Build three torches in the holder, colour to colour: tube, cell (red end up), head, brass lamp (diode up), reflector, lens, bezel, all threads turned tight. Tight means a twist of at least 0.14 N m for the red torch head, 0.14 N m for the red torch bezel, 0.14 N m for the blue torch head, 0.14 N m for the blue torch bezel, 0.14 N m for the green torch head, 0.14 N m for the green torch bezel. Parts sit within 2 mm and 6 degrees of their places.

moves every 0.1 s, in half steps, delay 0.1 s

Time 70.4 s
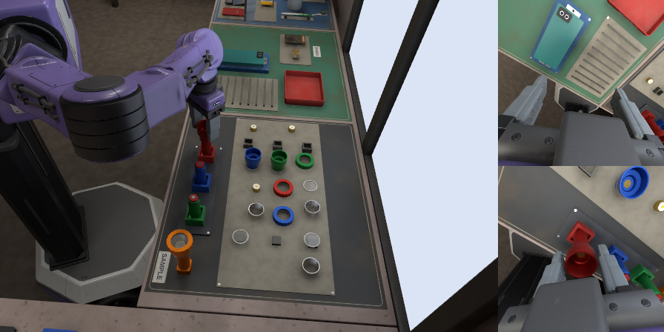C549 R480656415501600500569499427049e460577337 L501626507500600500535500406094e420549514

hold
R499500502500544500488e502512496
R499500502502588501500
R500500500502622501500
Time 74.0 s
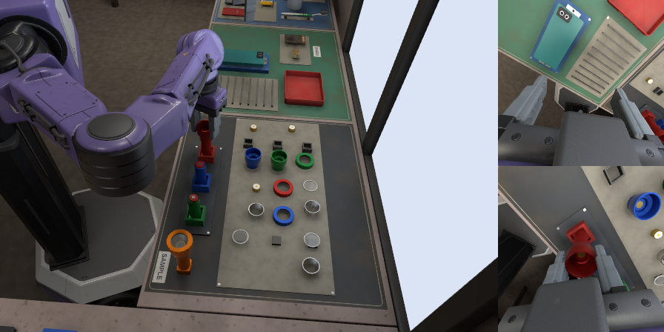C549 R480657415500600500589500455041e461590334 L501625507500600500535500406094e420548514

hold
R500500500500456500510e500506500
R500500500500410500508
R500500500500376500500
R500498500500364500500
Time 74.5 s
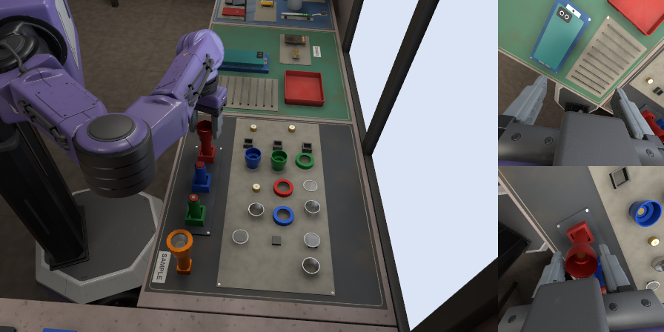C549 R480657415500600500596500473049e461591334 L501626507500600500535500406094e420549514

R498498499500362500500
R498500499498360499500
R500500500500360500500
R500500500500360500500
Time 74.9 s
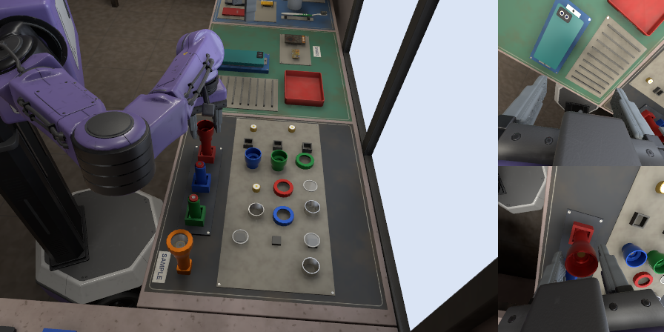C549 R480656415500600500588500548049e461589334 L501625507500600500535500406094e420549514

R500500500500360500500
R500500500500360500500
R500500500500358500500
R500500500500366500500
